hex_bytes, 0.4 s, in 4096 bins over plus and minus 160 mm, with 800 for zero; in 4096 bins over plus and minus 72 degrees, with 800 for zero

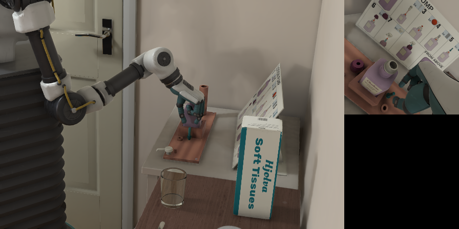R 87 743 1635, 0 100 0, 100 0 -7, 12, tips 15 28 125, 15 66 125, 6 44 74, -10 40 66, -21 39 59. Base. Camera 823, 2 41 91, 100 -4 0

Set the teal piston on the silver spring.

80980690B800800800E10800800800800800800800800800800800800800800800800800800
